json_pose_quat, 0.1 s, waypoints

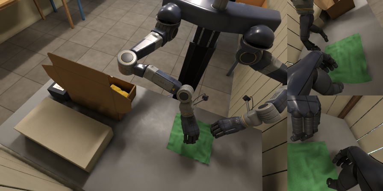R 468 85 881, 0 0 -100, 74 67 0, 42, tips 15 18 124, 21 76 125, 4 76 126, -13 76 122, -28 78 109. L 379 227 880, -1 0 -100, -42 91 0, 42, tips 15 -18 124, 21 -75 125, 4 -75 125, -13 -76 121, -28 -77 109. Base. Camera 858 -24 1642, -55 -21 -81, -40 92 4
{"right": {"position": [0.468, 0.085, 0.881], "rotation": [0.000, 0.404, 0.915, 0.002], "gripper": 0.042, "thumb": [0.015, 0.018, 0.124], "index": [0.021, 0.076, 0.125], "middle": [0.004, 0.076, 0.126], "ring": [-0.013, 0.076, 0.122], "little": [-0.028, 0.078, 0.109]}, "left": {"position": [0.379, 0.227, 0.880], "rotation": [0.003, 0.214, -0.977, 0.001], "gripper": 0.042, "thumb": [0.015, -0.018, 0.124], "index": [0.021, -0.075, 0.125], "middle": [0.004, -0.075, 0.125], "ring": [-0.013, -0.076, 0.121], "little": [-0.028, -0.077, 0.109]}, "base": [0.000, 0.000, 0.000]}

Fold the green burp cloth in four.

{"right": {"position": [0.455, 0.063, 0.881], "rotation": [0.001, 0.489, 0.873, -0.001], "middle": [0.004, 0.076, 0.125]}, "left": {"position": [0.394, 0.217, 0.880], "rotation": [0.002, 0.341, -0.940, -0.001], "middle": [0.004, -0.076, 0.125], "little": [-0.028, -0.078, 0.109]}, "base": [-0.001, -0.001, 0.000]}
